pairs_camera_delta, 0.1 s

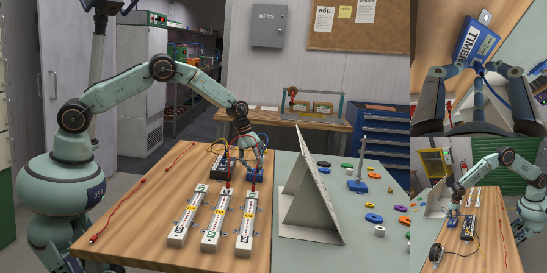R 217 123 1554, 34 93 15, 92 -29 -27, 35, tips 0 -31 149, 20 11 147, -19 11 147. Base. Camera 561, 5 -97 -25

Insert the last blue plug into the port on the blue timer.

position x=+3 y=-6 z=-1 rotation rx=+2.4 ry=-2.7 rz=+8.9 grip=-4 thumb thumb_x=+0 thumb_y=+8 thumb_z=-2 index index_x=+0 index_y=+0 index_z=+0 middle middle_x=+0 middle_y=+0 middle_z=+0
